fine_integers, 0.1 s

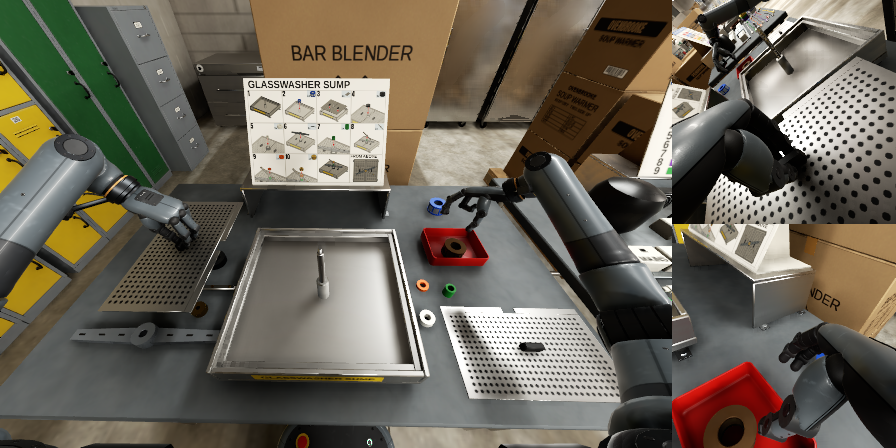R 619 -365 90, -22 38 -90, 87 49 0, 69, tips 17 4 124, 27 89 125, 6 90 125, -13 40 66. L 490 376 142, 0 -2 -100, 3 100 -2, 8, tips 16 -35 123, 25 -59 125, 6 -59 124, -14 -43 56. Base. Head 0 45. Camera 132 0 554, 71 0 -71, 0 -100 0
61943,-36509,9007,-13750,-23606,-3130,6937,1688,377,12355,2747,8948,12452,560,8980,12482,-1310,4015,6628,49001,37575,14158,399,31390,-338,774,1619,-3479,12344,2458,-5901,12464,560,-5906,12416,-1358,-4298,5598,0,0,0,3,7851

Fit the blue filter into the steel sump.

64476,-36861,8761,-15642,-22627,-3653,6972,1698,325,12355,2765,8980,12448,560,9024,12484,-1327,4001,6622,48967,37566,14290,401,31388,-336,0,2067,-6471,10965,2357,-4186,11754,560,-4491,11708,-1348,-4303,5589,9,0,-1,24,7842
